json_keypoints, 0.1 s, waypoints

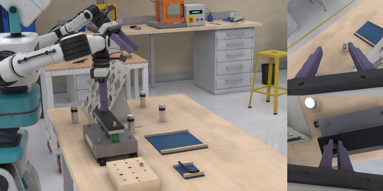R 395 -116 145, 1 0 -100, -18 -98 0, 12. L 556 192 322, 67 -37 -64, -48 -88 0, 72. Base. Camera 307 -1744 636, 14 95 -27, 99 -16 -3
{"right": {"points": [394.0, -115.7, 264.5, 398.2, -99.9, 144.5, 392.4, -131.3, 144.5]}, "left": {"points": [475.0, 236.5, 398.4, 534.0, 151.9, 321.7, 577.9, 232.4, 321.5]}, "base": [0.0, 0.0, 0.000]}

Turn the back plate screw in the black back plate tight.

{"right": {"points": [392.0, -117.7, 264.5, 398.9, -110.7, 144.5, 384.9, -125.0, 144.5]}, "left": {"points": [475.7, 237.0, 399.1, 533.3, 152.2, 321.7, 578.0, 232.2, 321.7]}, "base": [0.0, 0.1, 0.000]}
